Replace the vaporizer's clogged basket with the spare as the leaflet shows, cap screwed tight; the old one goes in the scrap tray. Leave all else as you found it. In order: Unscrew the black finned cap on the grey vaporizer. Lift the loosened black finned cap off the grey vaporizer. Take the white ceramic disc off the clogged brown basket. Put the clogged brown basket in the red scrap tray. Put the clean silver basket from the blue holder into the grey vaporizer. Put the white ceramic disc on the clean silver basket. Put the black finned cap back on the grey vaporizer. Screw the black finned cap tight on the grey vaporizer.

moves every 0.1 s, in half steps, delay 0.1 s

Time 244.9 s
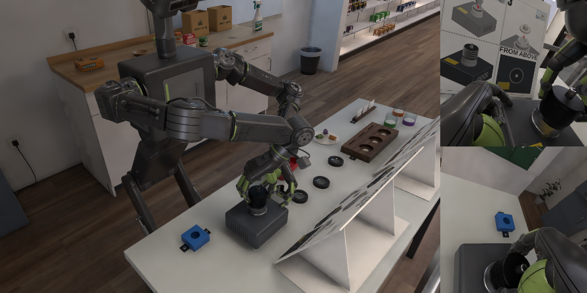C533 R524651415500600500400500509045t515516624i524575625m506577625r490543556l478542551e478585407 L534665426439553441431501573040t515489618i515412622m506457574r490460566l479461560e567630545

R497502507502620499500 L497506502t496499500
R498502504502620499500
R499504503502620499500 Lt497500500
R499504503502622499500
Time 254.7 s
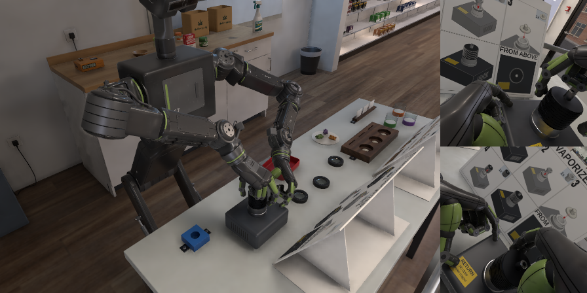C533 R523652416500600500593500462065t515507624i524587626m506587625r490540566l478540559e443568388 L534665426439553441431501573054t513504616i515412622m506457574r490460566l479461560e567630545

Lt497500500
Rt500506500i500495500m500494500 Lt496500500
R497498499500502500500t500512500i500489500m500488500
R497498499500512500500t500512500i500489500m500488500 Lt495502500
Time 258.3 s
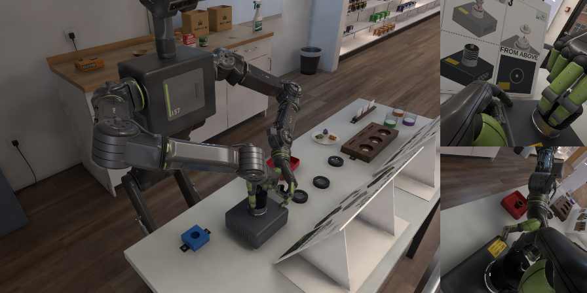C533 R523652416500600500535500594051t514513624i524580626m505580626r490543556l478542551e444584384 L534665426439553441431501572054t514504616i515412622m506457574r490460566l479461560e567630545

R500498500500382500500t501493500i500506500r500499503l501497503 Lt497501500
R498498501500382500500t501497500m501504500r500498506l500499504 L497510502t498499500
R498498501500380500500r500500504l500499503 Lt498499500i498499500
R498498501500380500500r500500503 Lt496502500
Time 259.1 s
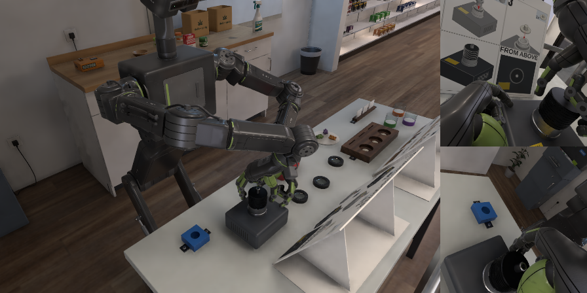C533 R524652416501600501401501514065t515507624i524587626m506587626r490541564l479539557e477588405 L534665426439552441431501573054t514504616i515413622m506457574r490460566l479461560e567630545

R497496499498382501500e502456511 Lt498499500
R499498498500382500500r500499501l500500502e492440507
R499498498500382500500r500499501 Lt496502500
R496498498500382500500 Lt498500500
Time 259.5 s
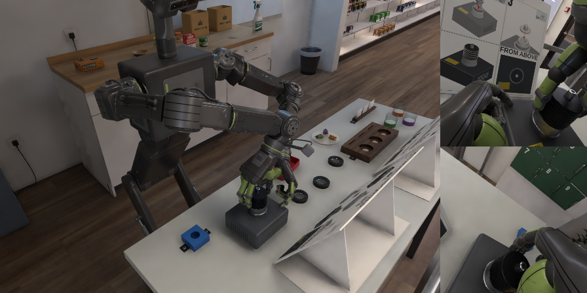C533 R524652416500600500428500431065t515507624i524587626m506587626r490541566l478539559e477578408 L534665426439552441431501573054t515504616i515412622m506457574r490460566l479461560e567630545

R496498498500384500500 Lt494500500
R497498499502382499500 Lt497500500i497499499
R498498501502382499500 Lt495499499
R498498501502382499500 Lt497502499
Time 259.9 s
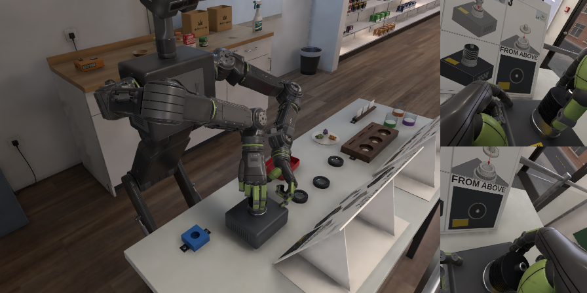C533 R524652416500600500520500402065t515507624i524587626m506587626r490540566l478539560e464569399 L534665426438552441431501573054t514504616i515412622m506457574r490460566l479461560e567630545

R498500501502382499500 Lt494500500
R497500499501382497500 Lt495499500
R497498499501390497500
R497496499501432497500 Lt496502500
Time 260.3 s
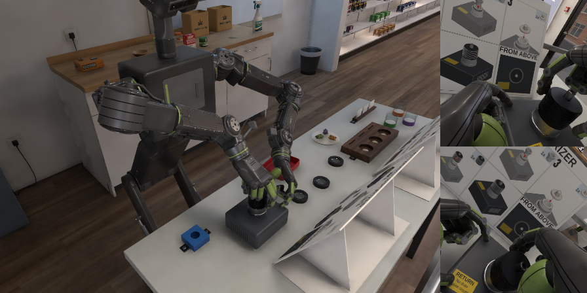C533 R524652416500600500583500444065t515507624i524587626m506587626r490540566l478539560e450568391 L534665426438552441431501573055t514504616i515412622m506457574r490460566l479461560e567630545

R498496497501476497500 Lt498500500
Lt497502500i498500501
Lt498500500
R500500500 Lt495499500
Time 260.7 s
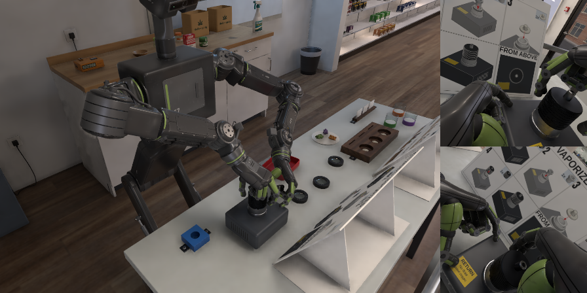C533 R523652416501600500593499463065t515507624i524587626m506587626r490540566l478539560e442568387 L534665426439553441431501573055t514505616i515412622m506457574r490460566l479461560e567630545

Li498499500
R499498498500502500500t500512500i500489500m500488500 Li498499500
R499498498500504500500 Lt496502500
R498498501501530502500t500512500i500489500m500488500e525494511 Lt498500500
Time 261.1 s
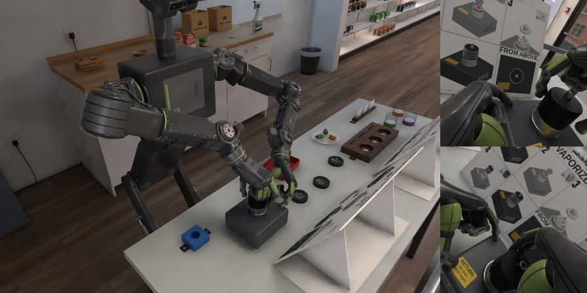C533 R524652416500600500592500462053t515512624i524581626m506581626r490540566l478539560e443568388 L534665426439552441431501573055t514504616i515412622m506457574r490460566l479461560e567630545

R498500501501574502500t500499500i500499500m500499499
R498500501498604501500t501514498i499493499m500492497r500500498l500500498 Lt498499500
R498500501498614501500t503530493i498485497m499485495r500500497l501500497e593506547 Lt495500500
R497498499498616501500t505541487i498480495m499480493r500500497
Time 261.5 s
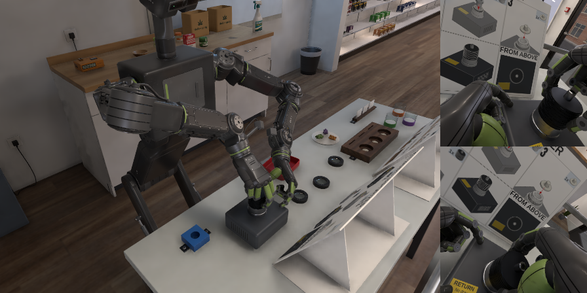C533 R524652416500600500557500418047t514515624i524577626m507578625r490540565l478539559e453569392 L534665426439553441431501573055t514504616i515412622m506457574r490460566l479461560e567630545

R497498499498616501500m499481494r500500497l501501497
R497498499498616501500t505542486i497478495m500479493r500500497 Li498499499
R497498499498618501500r500500497l501501498 Lt496500500
R497498499498618501500t505539487i497480495m500480494r500500497l500500498 Lt495499499
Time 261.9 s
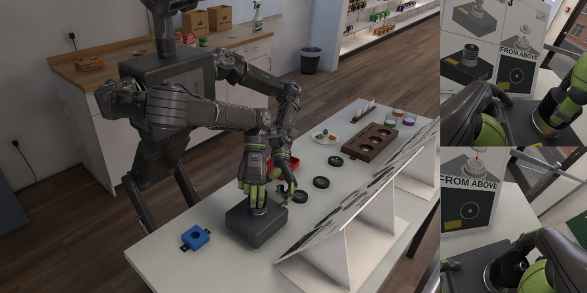C533 R524652416500600500474500403045t514516624i524577625m506577625r490540561l479540555e470573402 L534665426438552441431501573055t514504616i515412622m506457574r490460566l479461560e567630545

R497498499500616500500t505536489i498481496m500482495l500500498 Li498499500
R496498498500614500500t505532491i498483496m500483495r500501497l500500498 Lt496500500
R496498498498614501500t504530492i498484497m500484496l500501498e520536514 Lt495499500
R497498499498616501500t504528493i498485497m500486496 Lt497502500
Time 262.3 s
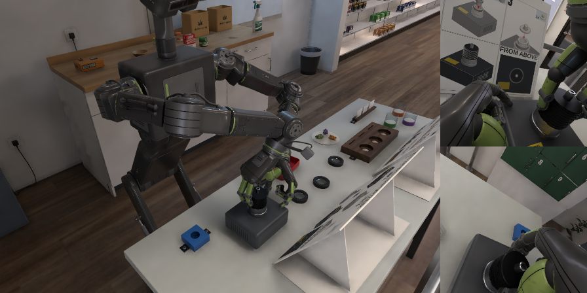C533 R524652416501600500410501457046t514516624i525576625m506576625r490541558l479540553e477581407 L534665426438552441431501573055t514504616i515412622m506457574r490460566l479461560e567630545

R496498498500616500500t504527494i498486498r500501499l500501499 Lt495500500
R496498498502616499500t504526494m500487496l500501499 Lt498500500
R496498498500616500500r500501499 Lt498499500
R496498498500618500500r499501499e454508455 Lt495499500
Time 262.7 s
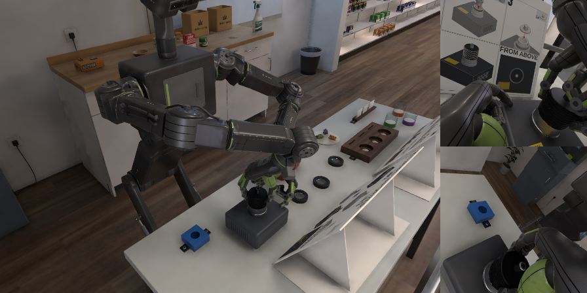C533 R524652416500600500414500551046t515516624i525577626m506577625r490542557l478542551e475589403 L534665426438552441431501573055t514504616i515412622m506457574r490460566l479461560e567630545

R496498498500616500500t504528493m500486496r499501499
R496498498500616500500t504529493i497485497 Lt496502500i497499500
R496498498502616499500 Lt494500500
R496498498501616497500t508530493m499485496r500501500 Lt498500500
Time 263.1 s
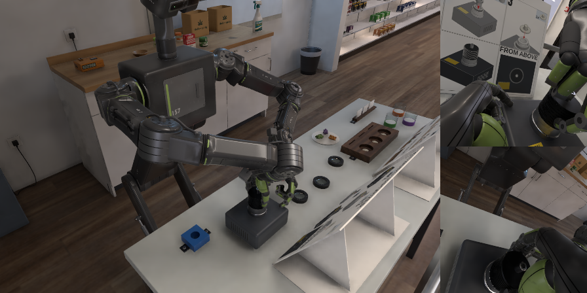C533 R524652416499600499472501596046t511516624i525576626m507577625r490542556l478542551e464589394 L534665426438552441431501573055t514504616i515412622m506457574r490460566l479461560e567630545

R497498499499618498500 Lt495499500
R497498499502592499500t517528494e425468472
R495496499503546498500t522527495i497485497
R489498502502516499500t525523496m500489497 Li498498500
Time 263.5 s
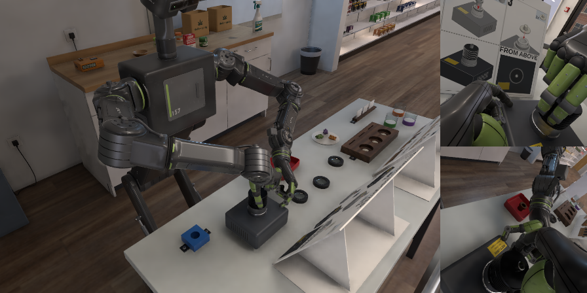C533 R525652416500600500541500591040t502520623i524576626m506574625r490543556l478542551e447584385 L534665426438552441431501573055t514504616i515412622m506457574r490460566l479461560e567630545

R488498503t523520497i497488498m500492498
Rt522517498i497489498m500493498 Lt496499500
Rt511509500i498494499m500497499 Lt496507503i497489503
Rt499500500i501500500m499500500 Lt499508504i497488503
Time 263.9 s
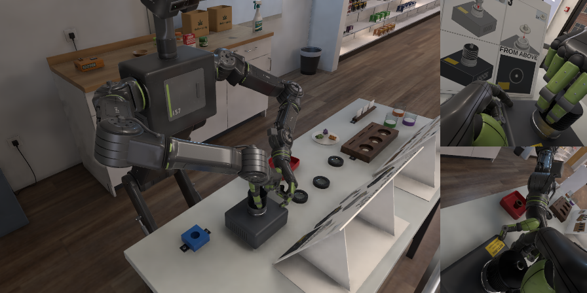C533 R525652416501600500544499590041t503519623i524576626m506574625r490543556l478542551e445583385 L534665426438552441431501573056t514505618i515411624m506457574r490460566l479461560e567630545

Rt499499500i501502500m500502500 Lt498506503i497488501
Rt501497500i501504500m500504500 Lt497501501
Rt506490501i500510500m501510500r500499502l500499501 Lt496498500
Rt509477500i499520499m501523499r500500504l500500503 Lt496498500i497500499
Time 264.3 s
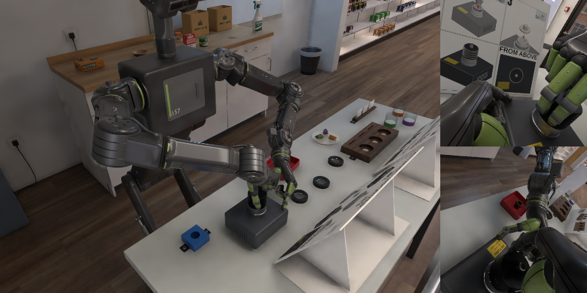C533 R523652416500600501545499589052t503514623i525582626m506580625r490543556l478542551e444583384 L534665426438553441431501573067t517510621i515400626m506457574r490460566l479461560e567630545

Rt511480500i499514499m501520499r500499504l500499503 Lt494498500
Rt508490501i499507500m500510500r500497504l501498506 Lt495495502i498499499
Rt505500501m500500501r500497504 Lt498486504i500507502m500500499r500500499l500500499
Rm500498500r500499505l500500503 Lt498480505i500512503m500500497r500500497l500500497
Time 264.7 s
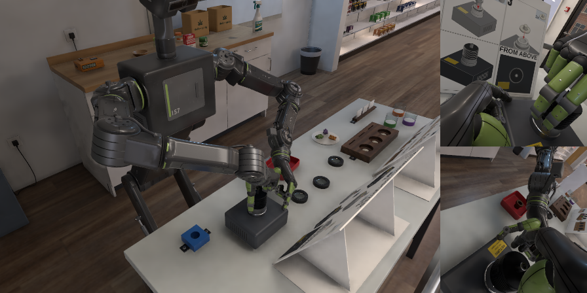C533 R523652416500600500545500589087t513495624i524596625m506598625r490540561l478540556e444583384 L534665426438552441431501573067t517510621i515399625m506457574r490460566l479461560e567630545

R497490499m500498500l500500502 L497502499l501500497
R497474499r500500502 L496490500t496485501i499513502m500500497r500500497e507486496
R498454501r500500501 L497470502t497490500i499510501m500500497r500500497l501499497
R497434502499498498500t501500500 L499446505502500499500t498494500m500500497
